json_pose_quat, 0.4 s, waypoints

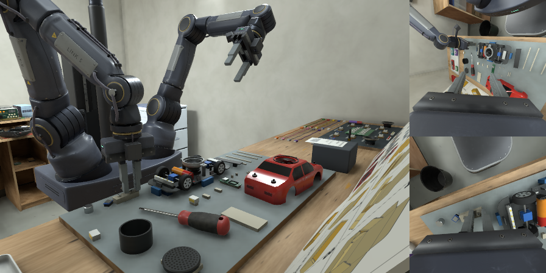R 367 -168 39, 0 0 -100, 28 96 0, 17. L 428 160 308, -1 -70 -71, 1 71 -70, 56. Base. Camera 882 -495 298, -64 74 -23, 76 65 -1
{"right": {"position": [0.367, -0.168, 0.039], "rotation": [0.001, -0.139, -0.990, 0.000], "gripper": 0.017}, "left": {"position": [0.428, 0.160, 0.308], "rotation": [0.001, -0.005, -0.925, 0.381], "gripper": 0.056}, "base": [0.000, 0.000, 0.000]}

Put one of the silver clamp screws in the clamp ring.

{"right": {"position": [0.367, -0.168, 0.037], "rotation": [0.002, -0.141, -0.990, -0.003], "gripper": 0.000}, "left": {"position": [0.428, 0.161, 0.308], "rotation": [0.001, -0.005, -0.924, 0.381]}, "base": [0.000, 0.000, -0.001]}
